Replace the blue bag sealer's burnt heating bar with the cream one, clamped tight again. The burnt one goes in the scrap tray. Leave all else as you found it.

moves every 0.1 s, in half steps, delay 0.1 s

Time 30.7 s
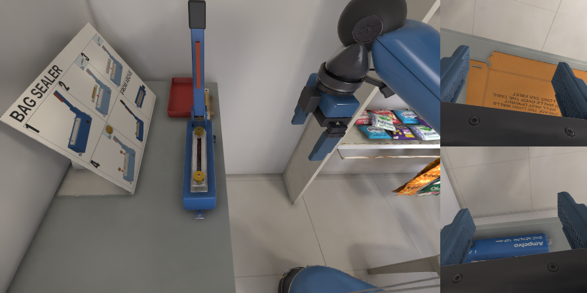C549 R552582328499600500510500400094e617549288 L531581238500600500510500400094e598540198

hold
B501497500
B504491499
B508482498
B512472498
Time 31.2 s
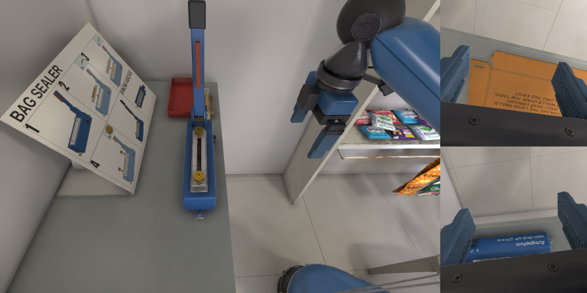C549 R551581329499600500509501400094e616549290 L530581240500600500510500400094e597540200

B515464497
L495502509 B518457496
B521450496
B523445496
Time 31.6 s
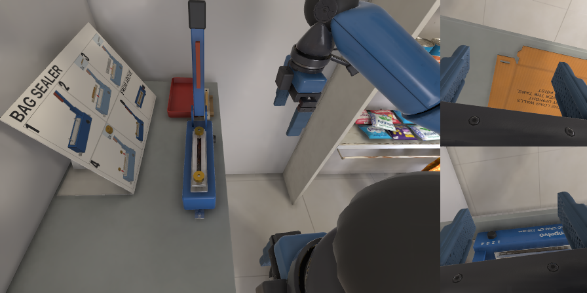C549 R543582347499600500508500400094e609549304 L521581258500600500509500400094e589540215

B524442495
B525440495
B526438495
B526439495
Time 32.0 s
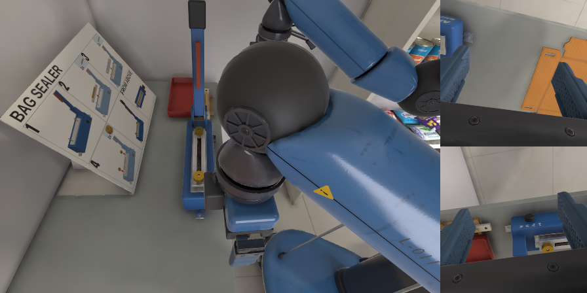C549 R529582377499600500507500400094e593549336 L506581288500600500507500400094e572540247

B525441495
B524444496
B522448496
B519454496
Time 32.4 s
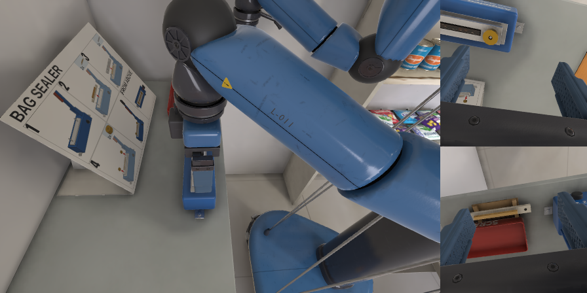C549 R519582400499600500506500400094e584549355 L495581312500600500506500400094e562540266

B516461497
B513470498
B509478498
B505487499
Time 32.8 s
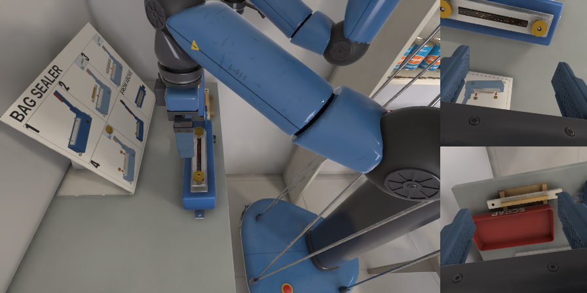C549 R513582417500600500505500400094e576549373 L487581328500600500505500400094e553540284

hold
hold
hold
hold
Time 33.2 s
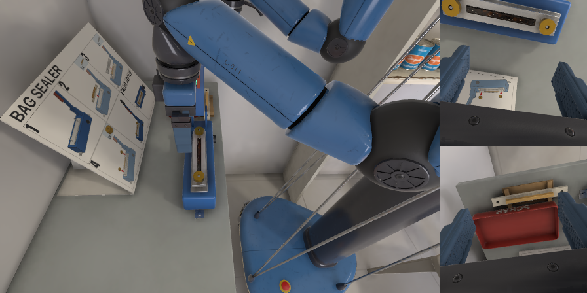C549 R512582418499600500505500400094e575549376 L487581330500600500505500400094e552540287

hold
hold
L501506498500516500460
L506510492500536500460
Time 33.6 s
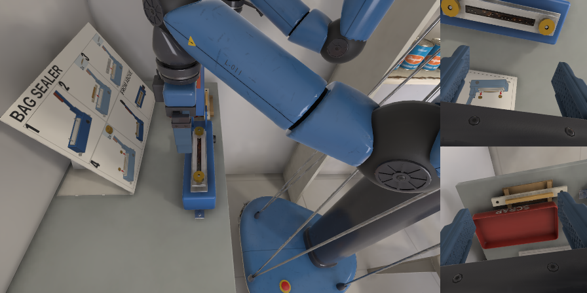C549 R512582419499600500505500400094e575549376 L487581330500600500503500400094e552540287

L512514486500552500460
L511516483500562500465
L510518485500568500500
L510520488500568500500
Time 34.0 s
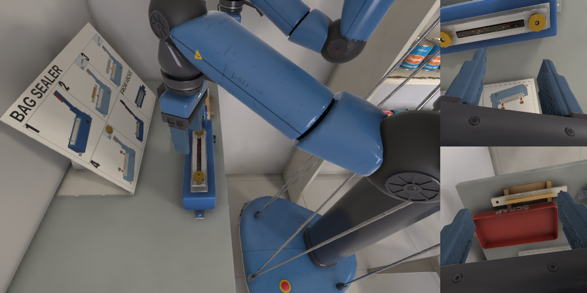C549 R512582418499600500505500400094e575549376 L489584327500600500463500407054e554542285

L510520488500568500500
L512520486500568500500
L512518486500568500500
L511518483500568500500
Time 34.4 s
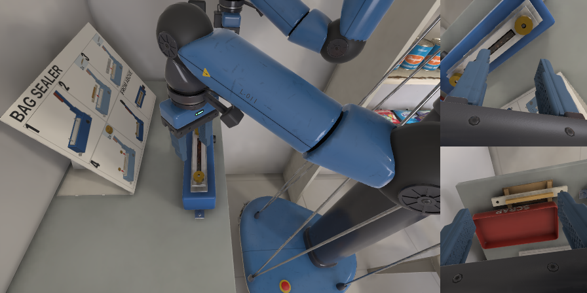C549 R512582419499600500505500400094e575549376 L491589324500600500417500444052e558544282

L510518485500568500500
L510518488500564500500
L509516489500550500500
L505510494500536500500
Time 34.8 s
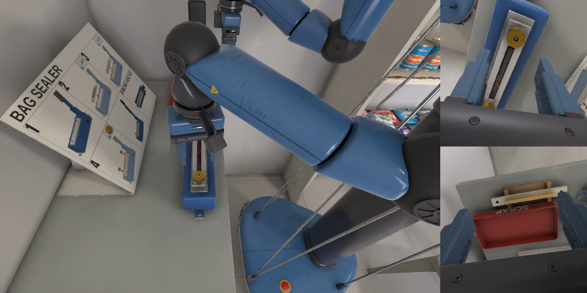C549 R512582418499600500505500400094e575549376 L494593321500600500401500487052e561545280

L503504497499520502500
hold
hold
hold
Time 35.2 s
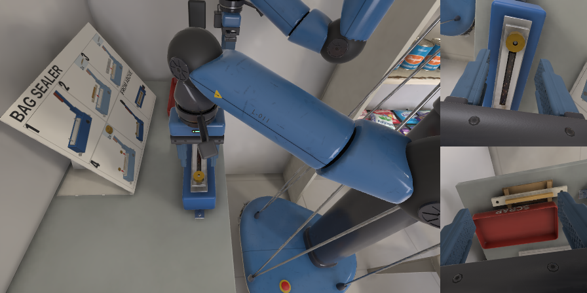C549 R512582418499600500505500400094e575549376 L494594320500600500400500496052e562545279

hold
L500518494501500498486
L501536490
L501542490
L499540492
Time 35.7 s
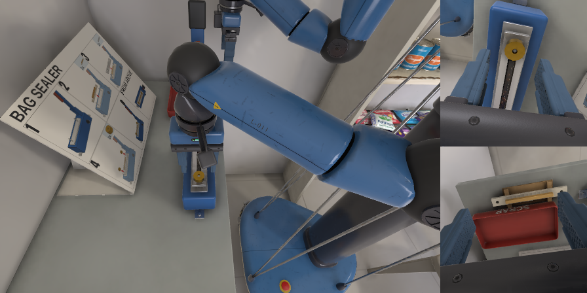C549 R512582418499600500505500400094e575549376 L494600319500600500400500496052e562545278

L500536494
L500528497
L500514500
L500504500
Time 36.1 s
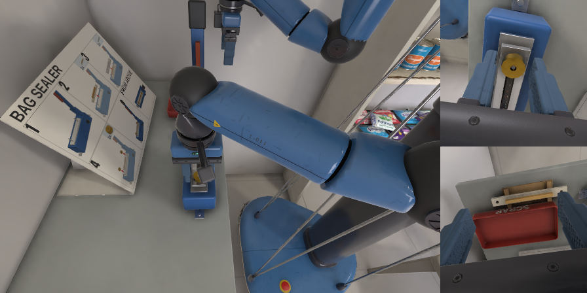C549 R512582418499600500505500400094e575549376 L494606318501600500400501496038e563546278

L500500500
L501500498500500500462
hold
hold
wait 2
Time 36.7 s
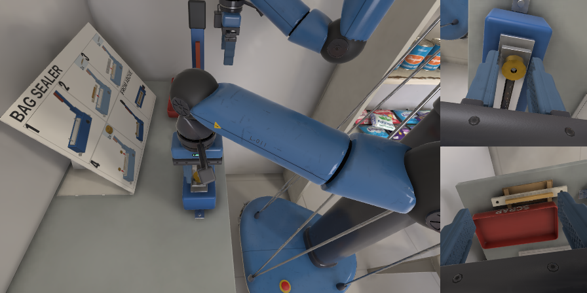C549 R512582418499600500505500400094e575549376 L494607318500600500400500496026e563546278

hold
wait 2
L500498500500458500500
L500498500500416500500
L500498500500402500500
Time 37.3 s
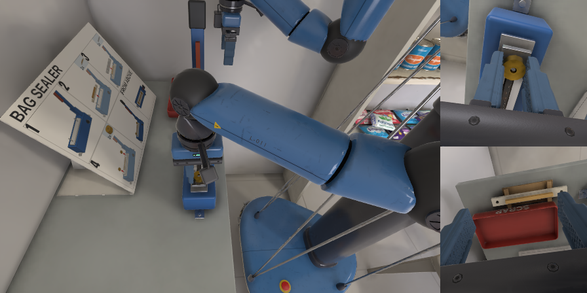C549 R512582418499600500505500400094e575549376 L494607318500600500403500474024e563546278

L500498500500400500500
L500498500500400500500
L500498500498402499500
L500498500498402499500
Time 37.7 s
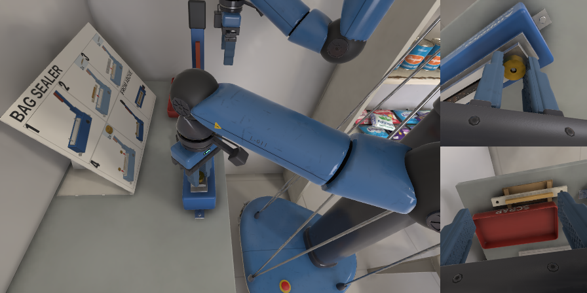C549 R512582418499600500505500400094e575549376 L494607318500600500440500420024e563546278

L500498500499402502500
L500498500499400502500
L500498500500400500500
L500498500500402500500
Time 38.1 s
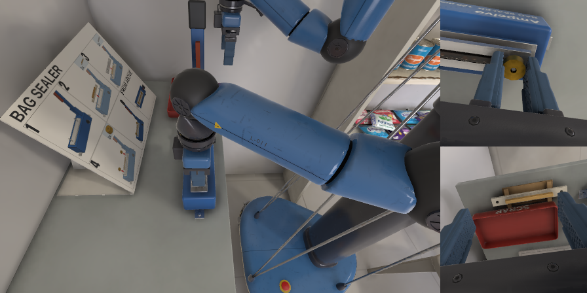C549 R512582418499600500505500400094e575549376 L494607318500600500511500401024e563546278

L500498500498402499500
L500498500498400499500
L500498500500400500500
L500498500500402500500
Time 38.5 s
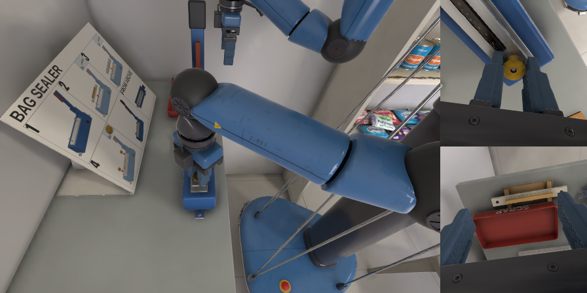C549 R512582418499600500505500400094e575549376 L494607318500600500576500435024e563546278

L500498500498402499500
L500498500498402499500
L500498500500402500500
L500498500500400500500
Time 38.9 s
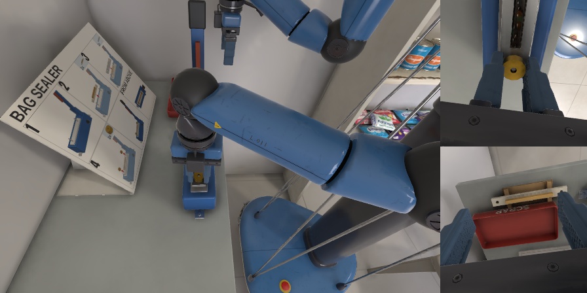C549 R512582418499600500505500400094e575549376 L494607318500600500599500514024e563546278

L500498500500408500514
L500498500500444500507
L500498500498480499500
hold
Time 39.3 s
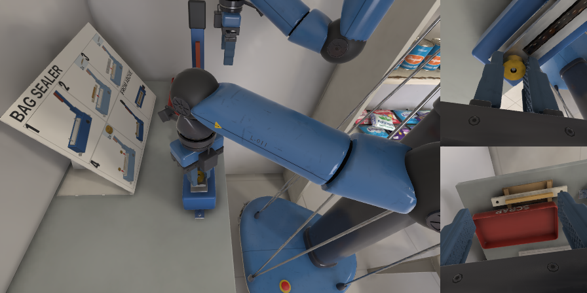C549 R512582418499600500505500400094e575549376 L494606318500600500578500563026e563546278

hold
hold
L502500501500508500500
L502500501500546500500
